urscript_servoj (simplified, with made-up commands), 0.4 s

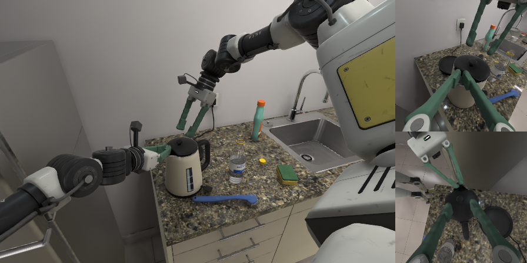R joints -31 145 12 70 -3 65 72, 653 -416 266, 4 51 -86, 100 -7 1, 46. L joints 97 -10 -88 59 -20 -9 -101, 658 -327 214, 39 -82 -42, -91 -42 -1, 4. Torso joints 521. Camera 150 -54 636, 66 -55 -52, -64 -77 0
right: servoj([-0.5435, 2.5246, 0.2104, 1.2212, -0.0596, 1.1283, 1.2508])
right: rq_move(160)
left: servoj([1.7013, -0.1768, -1.5435, 1.0331, -0.3547, -0.1581, -1.7609])
left: rq_move(247)
set_torso([0.521])

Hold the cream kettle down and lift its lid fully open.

right: servoj([-0.5628, 2.5638, 0.3778, 1.2578, -0.4687, 1.0052, 1.0361])
right: rq_move(152)
left: servoj([1.6898, -0.1914, -1.5543, 0.9932, -0.3708, -0.1399, -1.7613])
left: rq_move(240)
set_torso([0.520])
